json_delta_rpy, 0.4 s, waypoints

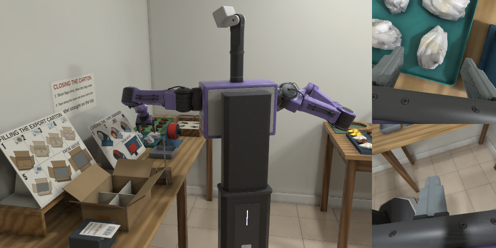R 401 -345 266, 37 75 -55, 90 -44 -1, 0. L 637 437 107, 52 -11 -85, -21 -98 0, 90. Base. Camera -1440 390 705, 96 -10 -26, -11 -99 -2

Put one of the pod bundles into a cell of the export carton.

{"right": {"position": {"x": 0.1, "y": 0.1, "z": 0.0}, "grip": 0.01}, "left": {"position": {"x": 29.8, "y": -5.9, "z": -75.3}, "rotation": {"roll": 0.0, "pitch": -0.1, "yaw": -11.7}, "grip": 0.92}, "base": {"forward": -0.1, "left": 0.0, "turn_left": 0.0}}
